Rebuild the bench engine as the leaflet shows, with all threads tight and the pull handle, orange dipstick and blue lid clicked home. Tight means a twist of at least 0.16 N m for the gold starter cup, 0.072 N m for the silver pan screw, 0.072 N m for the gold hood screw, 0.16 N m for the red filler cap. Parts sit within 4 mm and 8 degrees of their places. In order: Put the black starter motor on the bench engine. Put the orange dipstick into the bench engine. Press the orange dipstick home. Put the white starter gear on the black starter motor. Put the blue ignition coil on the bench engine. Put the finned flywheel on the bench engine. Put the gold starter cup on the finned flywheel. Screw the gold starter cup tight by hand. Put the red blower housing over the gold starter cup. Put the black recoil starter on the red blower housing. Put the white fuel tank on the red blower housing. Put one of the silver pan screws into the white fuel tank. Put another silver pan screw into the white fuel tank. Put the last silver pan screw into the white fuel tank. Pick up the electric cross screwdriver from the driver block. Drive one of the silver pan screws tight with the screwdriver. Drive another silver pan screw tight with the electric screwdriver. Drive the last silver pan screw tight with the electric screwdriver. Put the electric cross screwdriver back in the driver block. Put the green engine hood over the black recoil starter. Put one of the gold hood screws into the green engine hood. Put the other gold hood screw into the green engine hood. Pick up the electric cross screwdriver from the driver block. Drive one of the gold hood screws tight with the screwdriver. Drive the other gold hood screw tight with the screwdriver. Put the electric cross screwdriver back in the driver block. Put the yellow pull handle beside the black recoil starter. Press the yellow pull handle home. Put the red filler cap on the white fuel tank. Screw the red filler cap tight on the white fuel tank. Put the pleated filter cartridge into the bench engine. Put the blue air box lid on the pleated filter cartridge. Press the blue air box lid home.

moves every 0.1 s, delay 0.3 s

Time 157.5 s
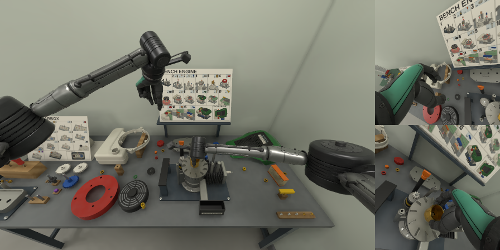C537 R508626349499600500517500599038t515519624i524571626m506572625r490542556l478541551e580561293 L469557362501600501555500416041t515481624i524425625m506425625r490460566l478461559e414537297 E500535

R501500499500528499500
R501499499500522499500
R501499499500521500500
R501500499500521500500
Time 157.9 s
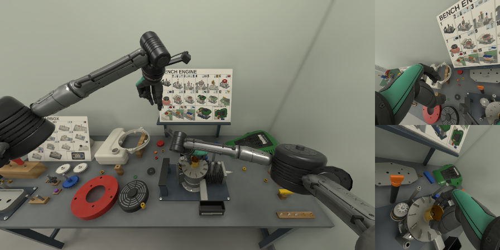C537 R508626349499600500581500559038t515519624i524571626m506572625r490542556l478541551e564566296 L469557362501600501555500416041t515481624i524425625m506425625r490460566l478461559e414537297 E500535

R500500499500521500500
R500499499500521500500
R500499499500520500500e483495501
R500499499500516500500
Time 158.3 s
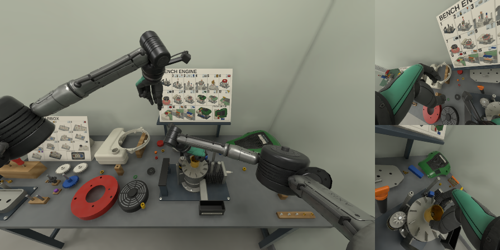C537 R508626349500600500595500530038t514519624i524571625m506572625r490542556l478541551e555568296 L469557362501600501555500416041t515481624i524425625m506425625r490460566l478461559e414537297 E500535

R500499498500511500500t507526494i498487497r499501500e492493502
R500499499500499500500e501500500
hold
hold
